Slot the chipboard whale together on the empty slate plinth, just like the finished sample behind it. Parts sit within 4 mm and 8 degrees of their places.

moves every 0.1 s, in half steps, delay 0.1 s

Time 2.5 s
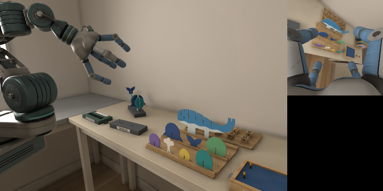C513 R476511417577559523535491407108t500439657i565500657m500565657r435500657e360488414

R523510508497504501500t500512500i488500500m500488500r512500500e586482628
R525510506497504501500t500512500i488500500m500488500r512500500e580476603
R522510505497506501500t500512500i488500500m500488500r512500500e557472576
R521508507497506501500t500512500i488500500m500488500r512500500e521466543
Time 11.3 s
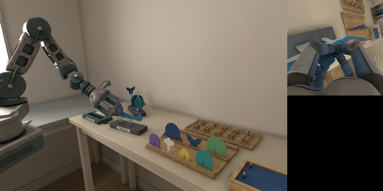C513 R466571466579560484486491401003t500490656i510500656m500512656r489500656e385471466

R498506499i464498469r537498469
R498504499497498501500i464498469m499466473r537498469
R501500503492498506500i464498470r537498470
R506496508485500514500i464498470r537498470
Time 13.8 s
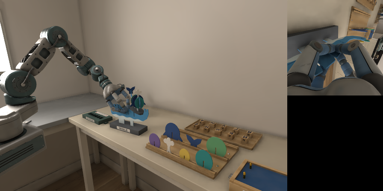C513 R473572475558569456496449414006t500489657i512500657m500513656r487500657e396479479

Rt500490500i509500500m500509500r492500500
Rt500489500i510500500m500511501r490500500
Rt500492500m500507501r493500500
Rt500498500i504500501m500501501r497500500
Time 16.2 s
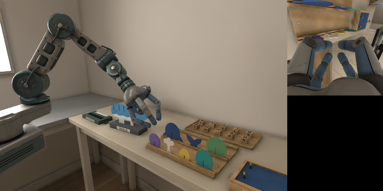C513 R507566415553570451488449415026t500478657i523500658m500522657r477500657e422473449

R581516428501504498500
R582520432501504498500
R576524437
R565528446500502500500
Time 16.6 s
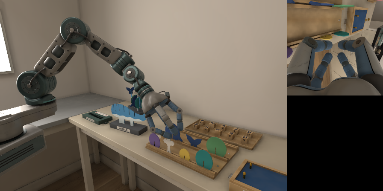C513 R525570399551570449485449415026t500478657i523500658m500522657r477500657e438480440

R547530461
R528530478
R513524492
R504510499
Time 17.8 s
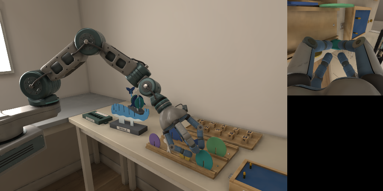C513 R537581388550570449484449415026t500478657i523500658m500522657r477500657e452490432

R506514494
R503508497
hold
hold
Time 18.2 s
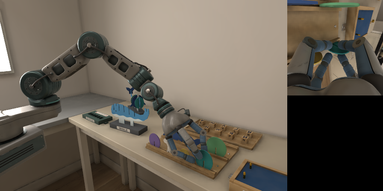C513 R539584386550570449484449415026t500478657i523500658m500522657r477500657e454493431

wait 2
Rt500504500i495500500m500495500r504500500
hold
Rt500504500i495500500m500495500
Rt500504500i495500500m500495500r504500500
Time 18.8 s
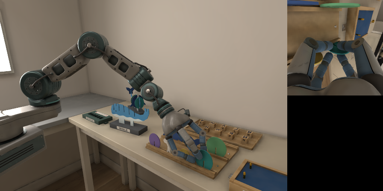C513 R539584386550570449484449415019t500481657i519500658m500519657r479500657e454493431

Rt500504500i495500500m500495500
Rt500504500i495500500m500495500r504500500
Rt500504500i495500500m500495500r504500500
Rt500504501i500500499m500500499r504500501
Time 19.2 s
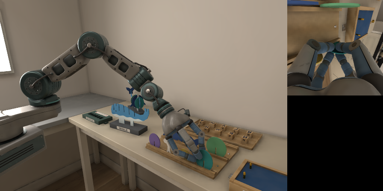C513 R539584386550570449484449415009t500486657i514500658m500514658r484500657e454493431

Rt500499500i500500499m500501499r504500500
Rt500505497i490500495m500490495r507500496
Rt500515490i474500485m500474485r521500486
Rt500524484i463500474m500463474r533500475
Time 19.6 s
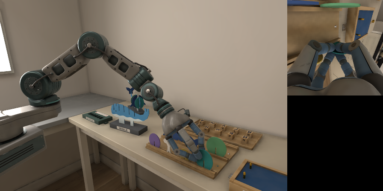C513 R539584386550570449484449415006t500487657i513500657m500512657r487500657e454493431

R501494498t500526482i461500469m500461469r536500471
R501488498t500525483r535500472
R498478499m500462470
R497468501i462500470
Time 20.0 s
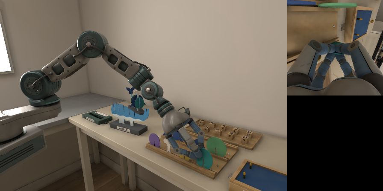C513 R539583386550570449484449415002t500489656i511500657m500511656r489500656e454492431

R496456505500496500500
R491446509500490500500
R478444520500484500500
R466448537500480500500
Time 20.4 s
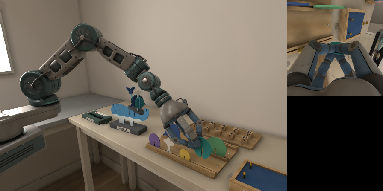C513 R537573388553570452489449415002t500489656i511500657m500511656r489500656e449486431

R453454552500474500500
R443462563499470502500
R435468569499466502500
R434476573499464502500
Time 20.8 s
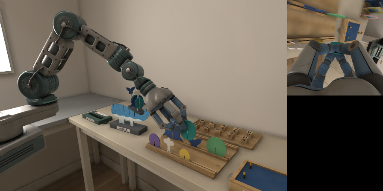C513 R527563400562570463507449414002t500489656i511500657m500511656r489500656e434475434

R434482571499462502500
R439486570501462503500
R439488568501462503500
R440488566501462503500
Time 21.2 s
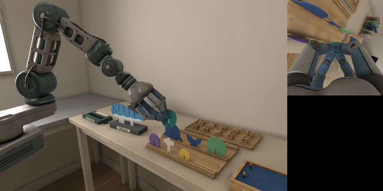C513 R513559416569570482530449420002t500489656i511500657m500511657r489500656e417466436

R442488565502462501500
R443488563499462502500
R443488563499462502500
R444488566501462503500
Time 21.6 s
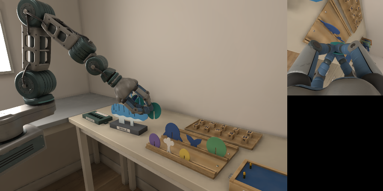C513 R498556432571570504554449433002t500489656i511500657m500511657r489500656e400461437

R445488564501462503500e449500515
R443488563501462503500e453504516
R440486566499462502500e453502509
R445486564499462502500
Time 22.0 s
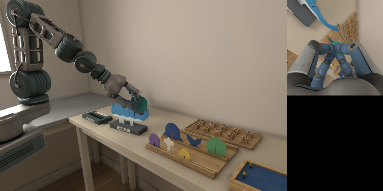C513 R487554445567571521569450449002t500489656i511500657m500511657r489500656e391461439

R442486567501462503500
R439486570502462501500
R438486572500464500500
R434486577499464502500e459502503
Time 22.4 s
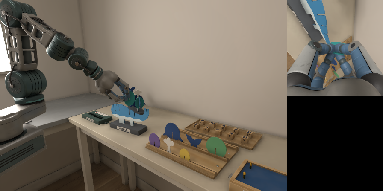C513 R474550461558571539581450470002t500489656i511500657m500511657r489500656e382461441

R432488578501464503500
R433492575501468503500
R444502566499474502500
R454514556499480502500
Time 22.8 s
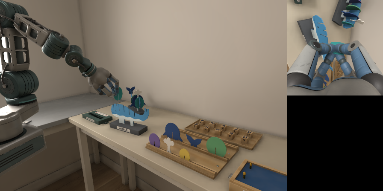C513 R459548477546572552587451491002t500489656i511500657m500511657r489500656e374460442

R466520539500486500500
R483524520
R493520508
Rt500524484m501462470r535500472
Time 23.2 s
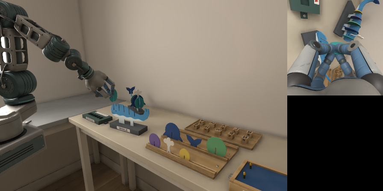C513 R453553485542572555587451498002t500489656i511500657m500511657r489500656e373461443

R500502500m501462470
Rm501462470
Rm501462470
Rm501462470
Rm501462470
R501504503504500501500m501462470
R501510503506500502500m501462470e513508494
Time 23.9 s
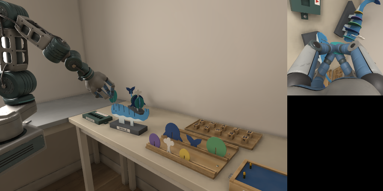C513 R453553485542572555587451498002t500489656i511500657m500511657r489500656e375461442

R502514501m502462470e511508493
R498516499m502462470e508506494
R500522500m502462470e512506496
R501528498m502462470r535500471
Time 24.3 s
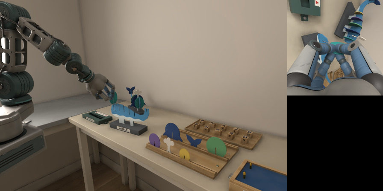C513 R453556485541571557588452497002t500489656i511500657m500511657r489500656e376462441

R498530499m502462470
R498528499m502462470
R501522498m502462470
R501516498m502462470
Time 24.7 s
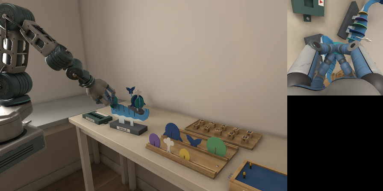C513 R453562485541571557588452497002t500489656i511500657m500511657r489500656e381464441

R500514500m502462470
R498514499m502462470
R497520497501500498500m502462470
R497526495503500497500m502462470
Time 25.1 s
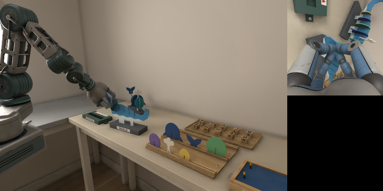C513 R453566485541571557588452497002t500489656i511500657m500511657r489500656e384465441

R497530495503500497500t501523484m502462470
R497528497503500497500t501523484m502462470e523518489
R496520499503500499500t501523484m502462470e511514491
R497512497t501523485m502462470e504512493
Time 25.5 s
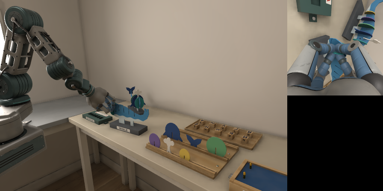C513 R452572484543569559586450496002t500489656i511500657m500511657r489500656e389468439

Rt501523485m502462470
Rt501523485m502462470
Rt501523484m502462470
Rt501523484m502462470
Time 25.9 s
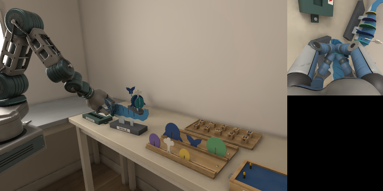C513 R452573484543568559586450496002t500489656i511500657m500511657r489500656e390469438

Rt501518489i470500479m502470479r528500480
Rt500506497i489500494m501489494r510500494
Rt500499500i501500500m500501500r499500500
R499500497t500497500i503500500m500503500r497500500
Rt500496500i504500500m500504500r496500500
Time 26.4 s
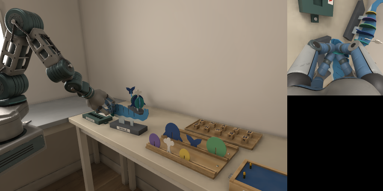C513 R452573484543569559586450496006t500487656i513500657m500513657r487500656e390469438

R499500497t500491500i510500499m500510499r491500500
R497500497t500489501i511500500m500511500r489500501
R494494494t500494501i507500500m500507500r494500501
R491486489t500499501i502500501m500502501
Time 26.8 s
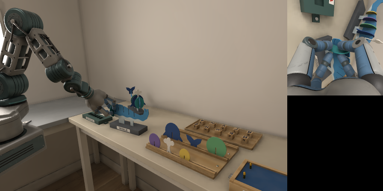C513 R451573483543569559586450496026t500477657i523500657m500522657r478500657e389469437

R485476480
R482470473500502500500i499500500
R485466461501510503500
R492466453500520506500
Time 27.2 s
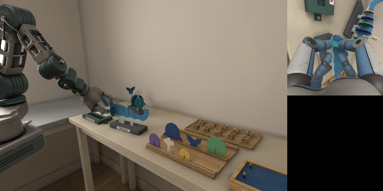C513 R448568478544569558586450494027t500478657i523500658m500523658r477500657e383466436

R514468446499528508500e447486501
R532474441499534510500
R544482445499536510500
R550490451499536510500
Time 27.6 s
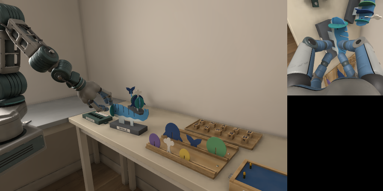C513 R452561466551572547586455475026t500478657i523500657m500523658r477500657e373463436

R551496456499536510500
R550496458499536510500
R552496465499536510500
R553496467497536509500
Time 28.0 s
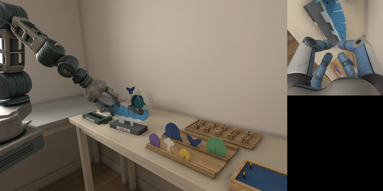C513 R463560456556576533580462453026t500478657i523500657m500523658r477500657e375462438

R552496471497536509500
R553496473499538510500
R556496479499538510500
R557496481499536510500
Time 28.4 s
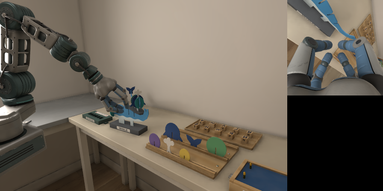C513 R475560449556581516566467433026t500478657i523500657m500523658r477500657e381463441

R556496483499536510500
R558496484499536510500
R561496489499536510500
R562496491499536510500
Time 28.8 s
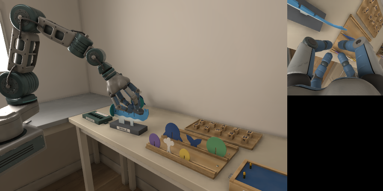C513 R487559445551586501548472417026t500478657i523500657m500523658r477500657e391465444

R564498492497536509500
R566500492497536509500
R568506493499536510500
R568512493499536508500
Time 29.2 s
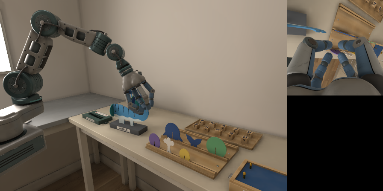C513 R501559443542590486526473407026t500478657i523500657m500523658r477500657e406470448

R566524492499534508500
R561536495499532508500
R548550495497528508500
R533556496498524506500
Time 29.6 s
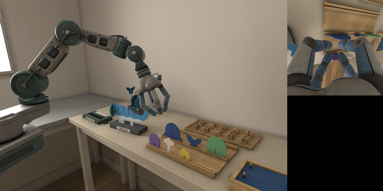C513 R515565441531592476504474404026t500478657i523500657m500523658r477500657e426479451

R517550499499514504500
R508538501500506500500
R503520499
hold
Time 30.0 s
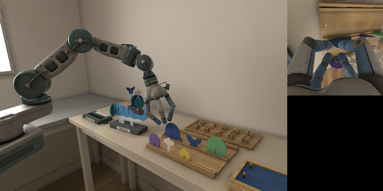C513 R518575441526593473495473404026t500478657i523500657m500523658r477500657e436487453

hold
hold
R506512496500498500500
R509524491
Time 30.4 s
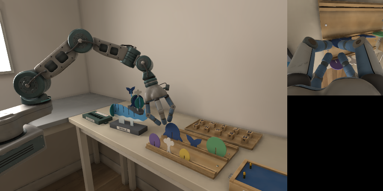C513 R518575441527593473495473404026t500478657i523500657m500523658r477500657e436487453

R513528487
R512524489
R507518492
R504512495
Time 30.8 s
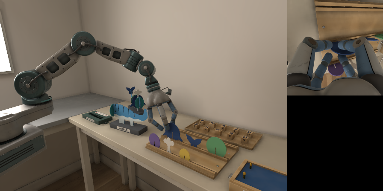C513 R521581438527593473496473404026t500478657i523500657m500523658r477500657e439490452

hold
hold
hold
Rt500505500i495500500m500495500r504500500
hold
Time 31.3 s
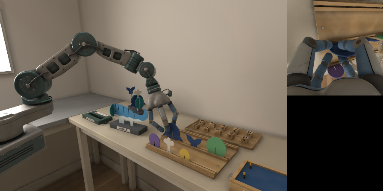C513 R521582438527593473496473404026t500478657i523500657m500523658r477500657e440491451

Rt500505500i495500500m500494500r504500500
Rt500505500i495500500m500494500r504500500
Rt500505500i495500500m500494500r504500500
Rt500505500i495500500m500494500r504500500
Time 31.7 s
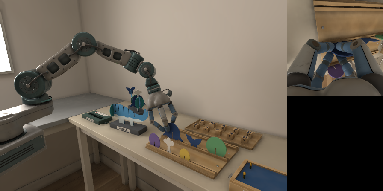C513 R521582438527593473496473404012t500485658i516500657m500516658r482500657e440491451

Ri495500500m500497500r504500500
Rt500500499i499500500m500499499r504500500
Rt500502499i499500499m500497498r501500500
Rt500512494i483500491m500481490r515500492
Rt500522487i469500479m500467478r528500480
Rt500528481i461500469m500459468r537500470
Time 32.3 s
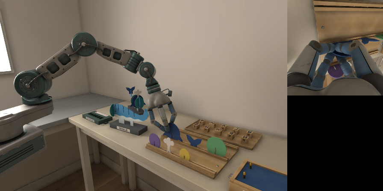C513 R521582438527593473496473404005t500489657i512500657m500512658r487500657e440491451

R500496500
R500488500t500526482r534500473
R500476500
R500466500
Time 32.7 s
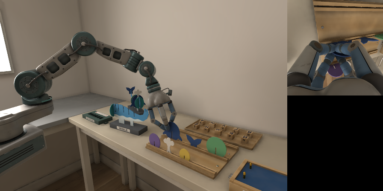C513 R521581438527593473496473404002t500490656i511500657m500511657r489500656e440490451

R494456500500494500500
R478448501499482502500
R461448502499474502500
R446452503500468500500
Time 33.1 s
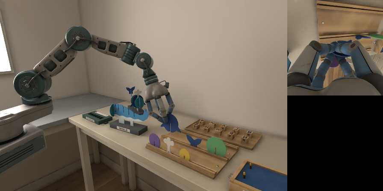C513 R518571438529593476505473404002t500490656i511500657m500511657r489500656e435485450

R438460502500464500500
R435466504502462501500
R438472502501462503500
R440476503499462502500
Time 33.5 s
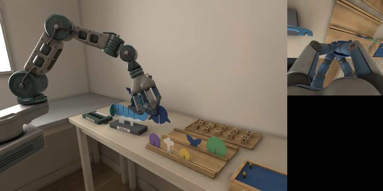C513 R505562439534593485530474408002t500490656i511500657m500511657r489500656e419474447

R441478506499464502500
R442480508499464502500
R446480509500464500500
R447478512502464501500
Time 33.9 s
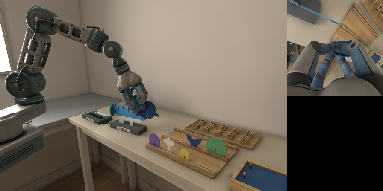C513 R492558441537593494555473421002t500490656i511500657m500511657r489500656e404467445

R450478517501462503500
R453478522499462502500
R455478527499462502500
R456478530499464502500
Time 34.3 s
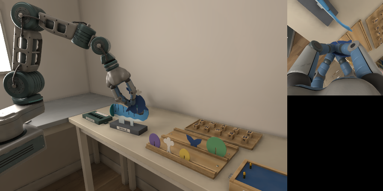C513 R481553446537593505575473439002t500490656i511500657m500511657r489500656e392463443

R460478533500464500500
R464478539502462501500
R465478543501462503500
R468478546499464502500
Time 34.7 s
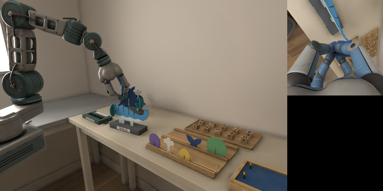C513 R472548454534593515589473463002t500490656i511500657m500511657r489500656e384461443

R470478551500464500500
R471480556502462501500
R470484558502464501500
R469492561500466500500
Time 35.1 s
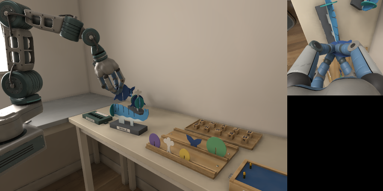C513 R466543465529593524596473488002t500490656i511500657m500511657r489500656e380461444

R471508556500470500500
R478526541499474502500
R487534527501482503500
R494532513i462500469m501462469
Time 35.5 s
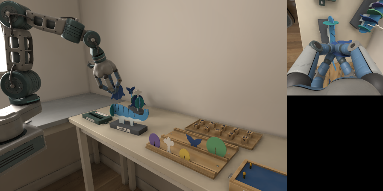C513 R460546476523593529596474509002t500490656i511500657m500511657r489500656e379461444

R497524503
Rm501462469
Rm501462469
Rm501462469
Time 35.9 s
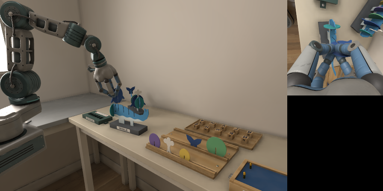C513 R459550477522593530596474510002t500490656i511500657m500511657r489500656e381461445

Rm501462469
R500502500501502498500t501525483m501462469
R497508501504502495500m501462469
R497512501506502496500m501462469
R500514500503502497500i462499468m501462469
